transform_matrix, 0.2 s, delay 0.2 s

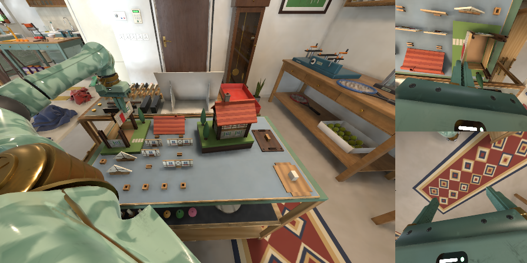R 229 -489 244, 1 -1 -100, 95 33 0, 110. L 319 631 216, 1 -1 -100, -57 82 -1, 3. Base. Head 39 42. Camera 139 53 538, 58 47 -67, 63 -77 0
right matrix: -0.326 0.946 0.007 0.229 0.945 0.326 -0.007 -0.489 -0.009 0.004 -1.000 0.244; gripper: 0.110
left matrix: -0.823 -0.567 0.014 0.319 -0.567 0.823 -0.008 0.631 -0.007 -0.015 -1.000 0.216; gripper: 0.003
base: 0.000 0.000 0.000
head: 0.686 0.732

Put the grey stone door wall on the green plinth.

right matrix: -0.325 0.946 0.007 0.230 0.946 0.325 -0.008 -0.489 -0.009 0.004 -1.000 0.244
left matrix: -0.737 -0.676 0.012 0.312 -0.676 0.737 0.006 0.655 -0.013 -0.004 -1.000 0.198; gripper: 0.000
